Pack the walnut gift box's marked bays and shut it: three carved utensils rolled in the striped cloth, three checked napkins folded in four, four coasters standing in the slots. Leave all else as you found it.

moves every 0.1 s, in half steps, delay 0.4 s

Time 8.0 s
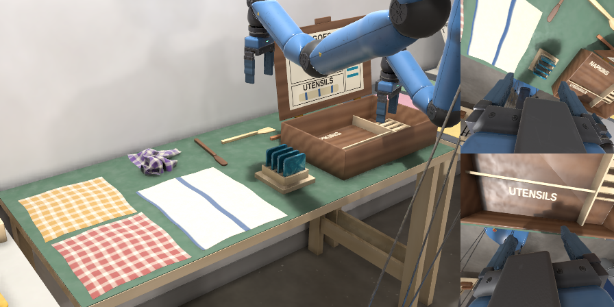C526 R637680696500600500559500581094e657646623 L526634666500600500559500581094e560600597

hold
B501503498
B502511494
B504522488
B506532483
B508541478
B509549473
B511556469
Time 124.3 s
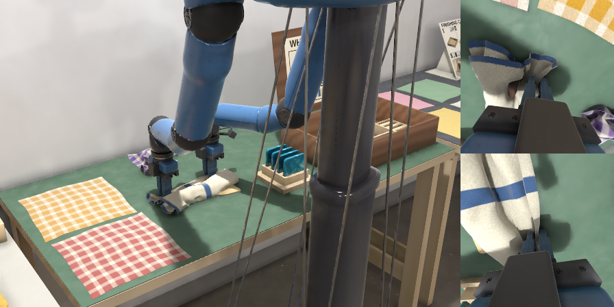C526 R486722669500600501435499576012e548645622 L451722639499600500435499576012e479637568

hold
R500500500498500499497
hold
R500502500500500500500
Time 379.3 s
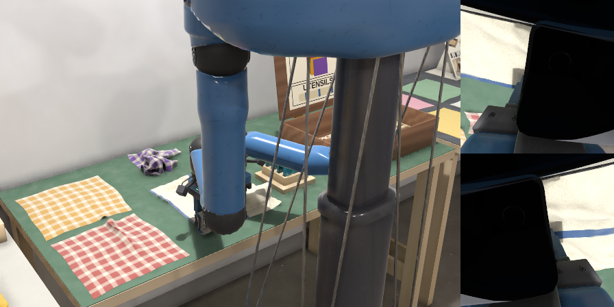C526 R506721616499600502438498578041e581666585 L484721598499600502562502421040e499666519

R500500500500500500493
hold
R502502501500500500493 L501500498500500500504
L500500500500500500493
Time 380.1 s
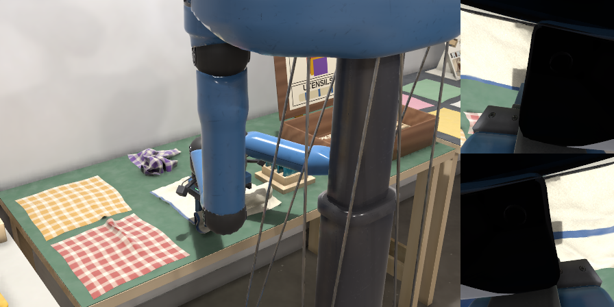C526 R506721616499600502438498578020e581666585 L484721598499600502562502421026e499666519

L500500500500500500504
hold
hold
hold
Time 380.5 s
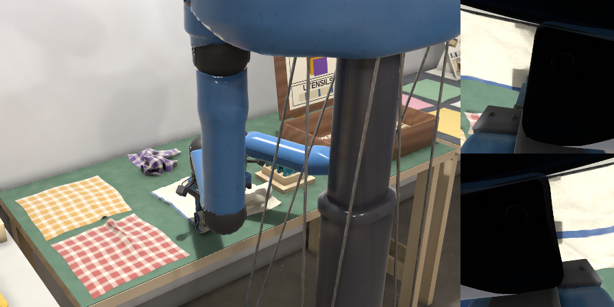C526 R506721616499600502438498578020e581666585 L484721598499600502562502421022e499666519

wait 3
R500500500 L500498500
R500496500 L500494500
R499492502498502499500 L499490502
R499488502500502500500 L497486501
R496482505505502504500 L496482505505500506500
R496478507512500510500 L493478508512500510500
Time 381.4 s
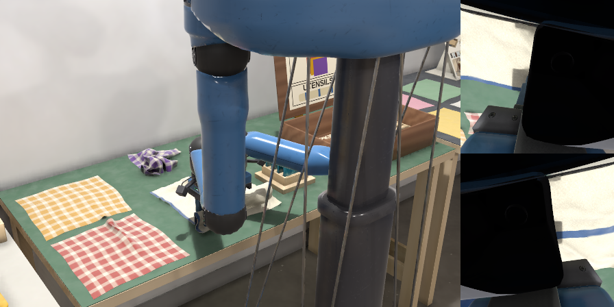C526 R506721616499600502438498578020e581666585 L484721598499600502562502421022e499666519

R493472510517500514500 L493474510517500514500
R492470512522502517500 L490470512522500517500
R490470514525502520500 L489470515526500518500
R486470517525502520500 L486472519525500520500
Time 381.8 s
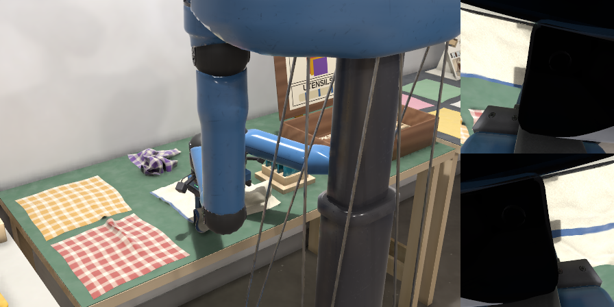C526 R506718617498600504439496579020e581666585 L484718599498600503561504421021e499666519

R486472519525500520500 L486472519525500520500
R486472519525500520500 L485472521526500518500
R485472521525502520500 L485472522526500518500
R485474521524502518500 L485474522525500520500
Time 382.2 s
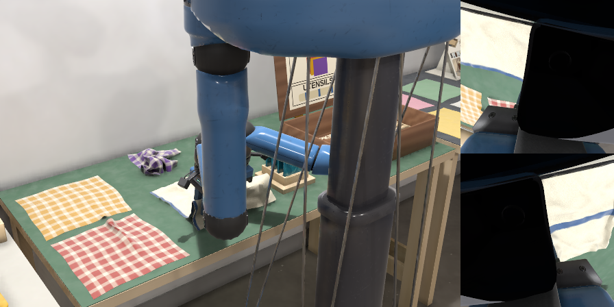C526 R504712619486597519441476577020e587666583 L482712602486597519559523423021e499665512

R485476522526500518500 L483474522525500520500
R482476524525500520500 L482476524526500518500
R484476524525502520500 L482476526526502518500
R484478524525502520500 L482476526526502518500
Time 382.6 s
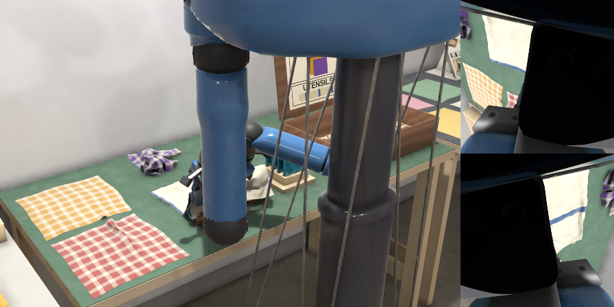C526 R501706624472588537447453571020e593665581 L478706606472589537554546429022e499664506

R482478524526502518500 L480478525526500518500
R482478526526502518500 L480478525526500518500
R481480528526500518500 L481478528528500519500
R483482528525500520500 L481480528528500519500
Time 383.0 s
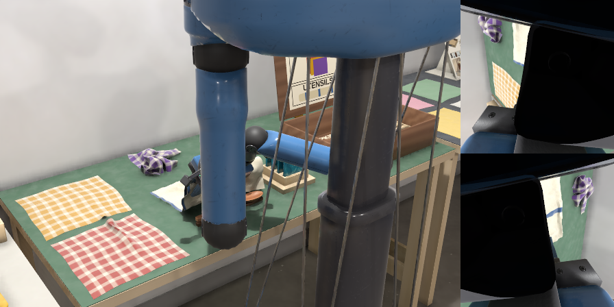C526 R497700629461575553455434560020e598665581 L474701612461575553545566440021e499664501

R483482528525502520500 L479482527526500518500
R481484528526502518500 L479482529526500518500
R480484530526502518500 L477482528526500518504
R480486530525502520500 L479484529526502518500
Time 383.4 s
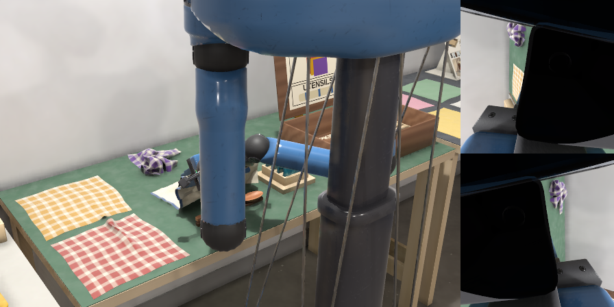C526 R493696635452557567466418546020e600665581 L470696618451557566534582454021e498663499

R480488530526502518500 L479486529526500518500
R480488530524500518500 L477486528526500516500
R481490528522500517500 L479488527524502516500
R484492524519502514500 L482492524521500513500
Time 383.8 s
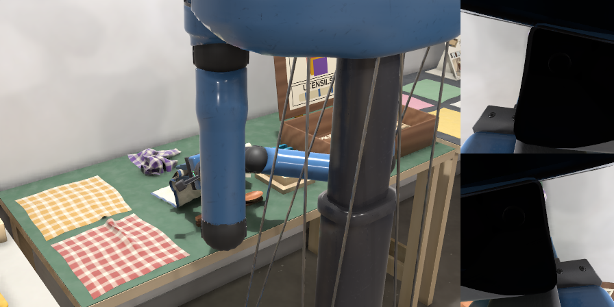C526 R488692641446535576479406528020e599665581 L466692624445536576521593471021e499663500

R488496519515502511500 L486494519516500509500
R491496516512500510500 L490494514512500508500
R493498510508500507500 L493496508509500505500
R496498505505500504500 L496498505508500502500
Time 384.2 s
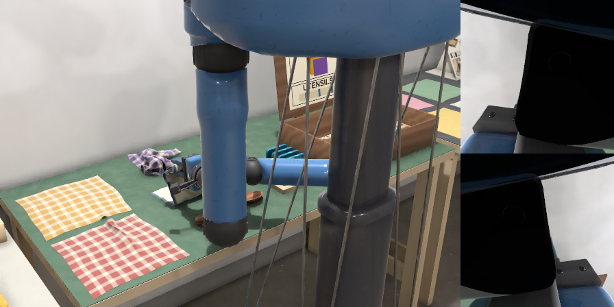C526 R484689647442513581493401510020e594665581 L461689631443513581507599489021e499664505

L497498501504500501500
hold
hold
hold
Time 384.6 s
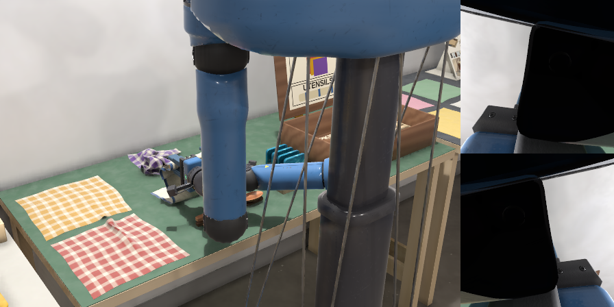C526 R481688651442501582500400501020e589666582 L459689634442502582501600498021e499665510

hold
hold
hold
hold
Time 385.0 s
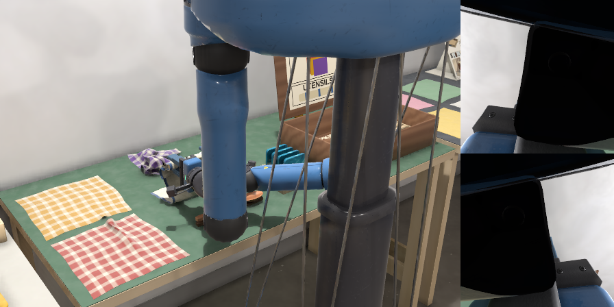C526 R481688651442500582500400500020e589666582 L458689635442500582500600500021e499665511

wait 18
R503500499498500499500 L501498498499500497500
R503500497497500497500 L501500496497500497500
R506500495493500496500 L504500493495500494500
R507502492492500493500 L507500490492500491500
R510502488488500490500 L509502486488500490500
R513502485483500488500 L509502484485500487500
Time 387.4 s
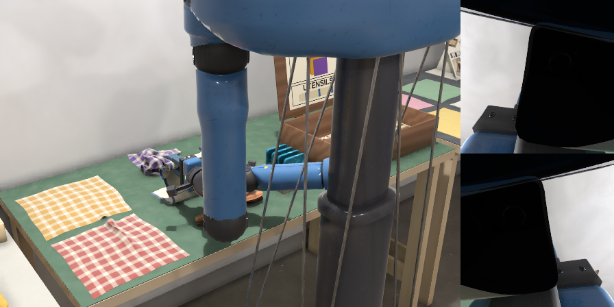C526 R481688651442501582500400501020e589666582 L459689634442501581500600498021e499665510

R514504481479500485500 L513502479481498486500
R517506480478500485500 L516504476478498483500
R517506478478498485500 L516506476476498482500
R517506478476498482500 L516506476476498482500
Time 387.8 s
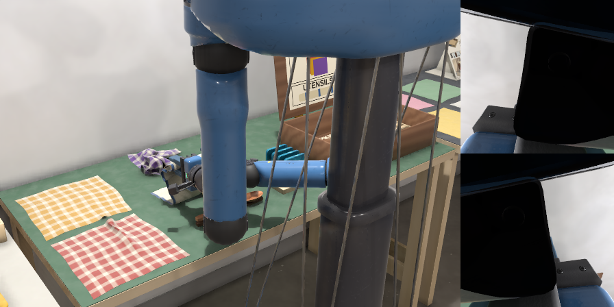C526 R483689648443511581494401509020e592666582 L460689632442511581506599491021e499665507

R519508479476500482500 L516506476479500481500
R520508477476500482500 L516508476479500481500
R518508476476500482500 L516508476476498482500
R517508478476500482500 L516508476476498482500
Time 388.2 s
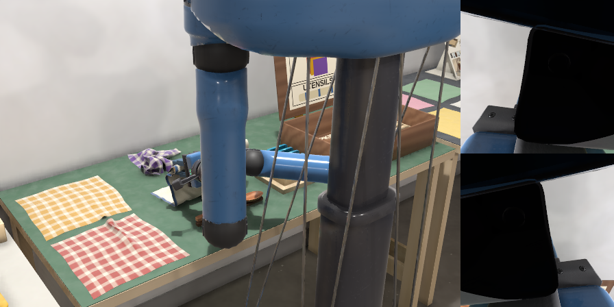C526 R486690644444531577482405525020e596665581 L464690627444531577518595474021e499664503

R517508478476498482500 L516508476477498480500
R518508476478498483500 L516508476477498480500
R520510477478500483500 L516508476476498482500
R520510477476500482500 L516510476476496482500
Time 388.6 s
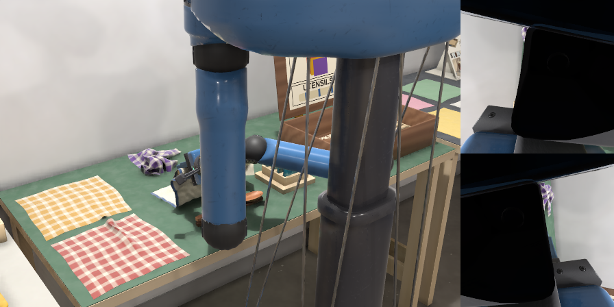C526 R490692638450551570470414541020e598665581 L467692622449551569529586459021e499664501

R518510476476500482500 L516510474477496480500
R518508476478498483500 L516510474477498480500
R518510476478498483500 L516510476476498482500
R518510476476500482500 L518510476476498482500
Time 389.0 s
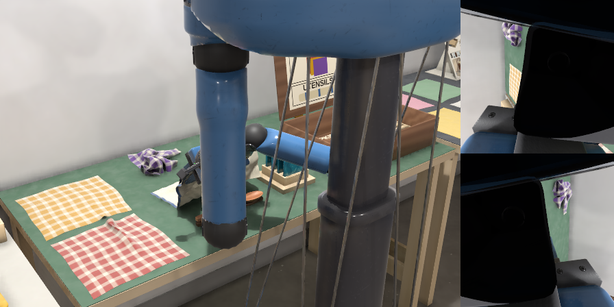C526 R494694633457569559459427555020e596665581 L471694616457568559540573445021e499664502

R518510476476500482500 L516510476476498482500
R518510474478500483500 L516510474476496482500
R518512474478500483500 L516512474476496482500
R518512476476500482500 L516512476477496480500
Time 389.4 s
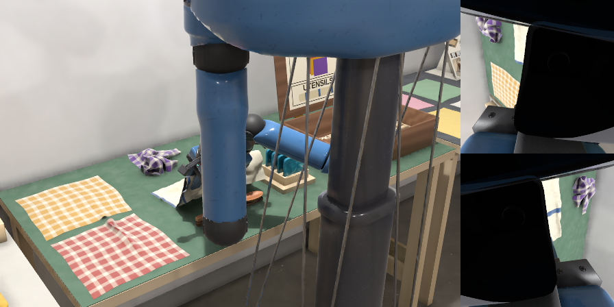C526 R498696628466583545450444566020e593665581 L475696611466583545549556433021e499664506

R518510476476498482500 L518512476477496480500
R518510476478498483500 L516512476478498483500
R517510478480500483500 L515512478479498485500
R514510481483500486500 L512510481481496486500
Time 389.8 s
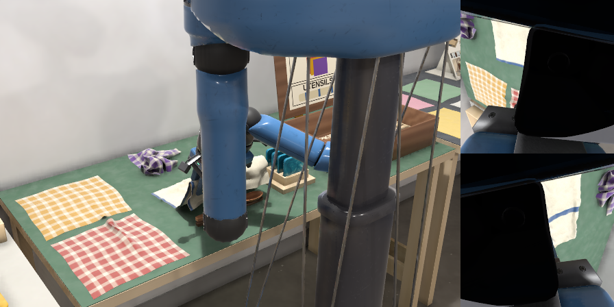C526 R501699622478593529443463574020e589666583 L479698605478593529556536426021e499665511

R511506485486500490500 L509508484485498489500
R510506488490500491500 L508508488488498492500
R507504492494500494500 L505504491493498496500
R504502495495500496500 L502502494495498496500
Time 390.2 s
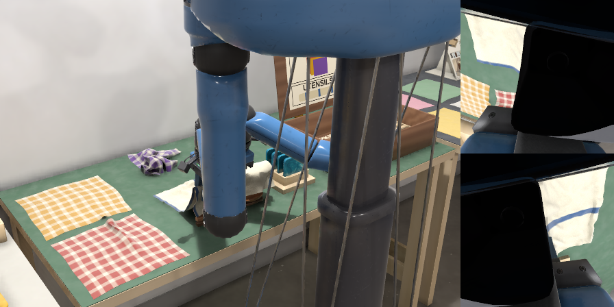C526 R505701617490599513439483578020e584666584 L483701600490599514560517422021e499666515

hold
hold
hold
hold
